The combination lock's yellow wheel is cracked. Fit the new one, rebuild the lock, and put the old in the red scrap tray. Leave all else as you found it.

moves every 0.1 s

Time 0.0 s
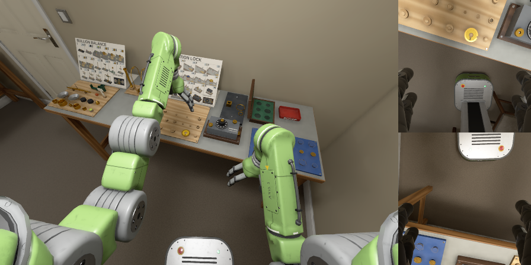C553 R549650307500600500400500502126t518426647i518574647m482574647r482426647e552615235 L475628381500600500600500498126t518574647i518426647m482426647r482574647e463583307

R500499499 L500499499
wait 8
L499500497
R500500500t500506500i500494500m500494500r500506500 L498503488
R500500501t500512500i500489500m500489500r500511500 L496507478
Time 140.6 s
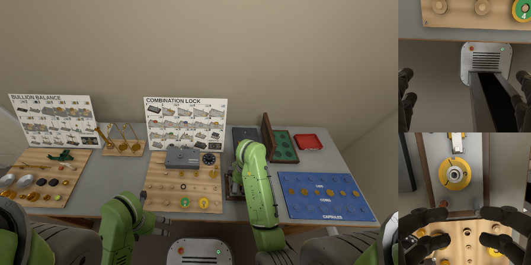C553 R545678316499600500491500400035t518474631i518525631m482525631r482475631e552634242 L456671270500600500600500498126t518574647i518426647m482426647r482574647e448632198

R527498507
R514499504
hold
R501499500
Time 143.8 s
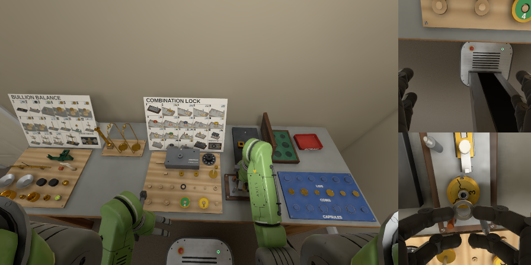C553 R548679318500600500490500400020t518481631i518517631m482512630r482488630e552634243 L456671270500600500600500498126t518574647i518426647m482426647r482574647e447632198

R455493500t500501499i500497498
R448502500499499500500
R447505500499498501500i500498499m500501500r500499500
R448508500
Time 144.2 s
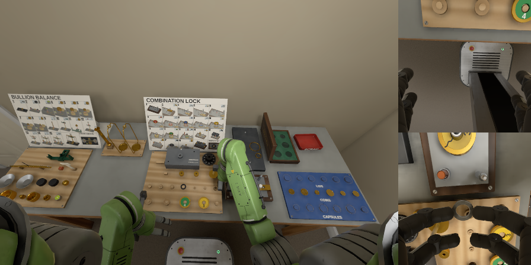C553 R526680318501600500493500400020t518481631i518516631m482514630r482486630e550635247 L456671270500600500600500498126t518574647i518426647m482426647r482574647e448632198

R448510500500499501500
R448511500
R448510500501499501500t500502499i500497499
R448510500m500499500r500501500
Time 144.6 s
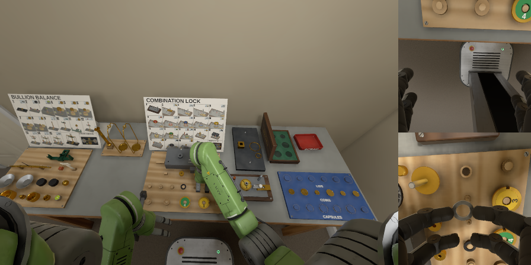C553 R506684318501600500494500400020t518481631i518517631m482514630r482486630e544637253 L456671270500600500600500498126t518574647i518426647m482426647r482574647e448632198

R448510499500499501500t500503499
R448510499r500501499
R449510500500498502500t500502499
R449511500
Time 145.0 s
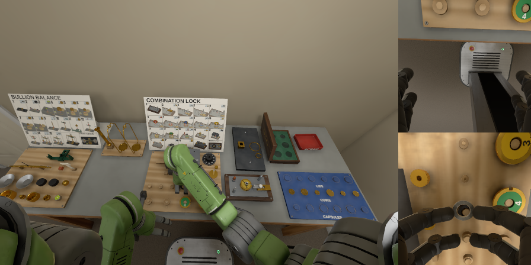C553 R481690317501600499496499400020t518481631i518517631m482513630r482487629e534637261 L456671270500600500600500498126t518574647i518426647m482426647r482574647e448632198

R450512500m500501500r500499500
R458515500501499501500r500499501
R469517499t500501500
R483514499
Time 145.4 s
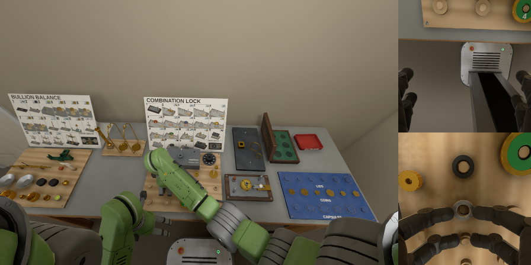C553 R465696317502600500497500400020t518481631i518517631m482514630r482486630e523635267 L456671270500600500600500498126t518574647i518426647m482426647r482574647e448632197

R495509500i500497498
hold
hold
R501500499500500501500i500498499
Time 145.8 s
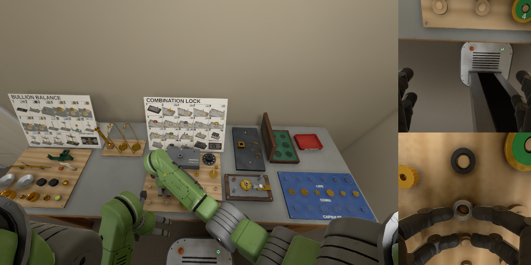C553 R465698318500600500497500400020t518481631i518516631m482514630r482486630e522635267 L456671270500600500600500498126t518574647i518426647m482426647r482574647e448632198

hold
Rt500502499
R501503499
R501505498
